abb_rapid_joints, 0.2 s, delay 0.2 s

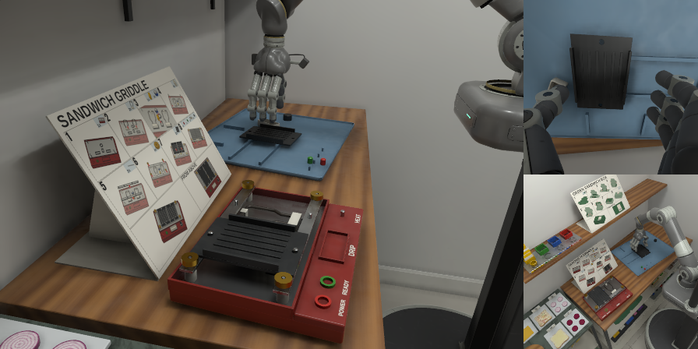R joints 13 41 -6 90 -10 57 -117, 637 -179 973, -1 1 -100, 15 99 0, 119, tips 0 -73 176, 30 70 178, 0 70 178, -30 70 178. Torso joints 830. Base. Camera 403 980 1301, 20 -89 -42, -97 -23 3
MoveAbsJ [13.3,41.4,-5.5,90.1,-10.3,57.5,-117.4], vmax, fine, tool0;
g_MoveTo 119.5;
Set_thumb [0.0,-72.9,175.6];
Set_index [30.3,70.1,177.7];
Set_middle [0.0,69.9,177.9];
Set_ring [-30.3,70.2,178.2];
Set_torso [829.7];
Set_base [0.0,0.0,0.0];

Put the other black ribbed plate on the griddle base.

MoveAbsJ [15.4,44.8,-5.2,88.2,-9.6,55.3,-118.4], vmax, fine, tool0;
g_MoveTo 120.3;
Set_thumb [0.0,-73.1,175.7];
Set_index [30.3,71.1,177.7];
Set_middle [0.0,69.6,177.8];
Set_ring [-30.3,69.8,178.1];
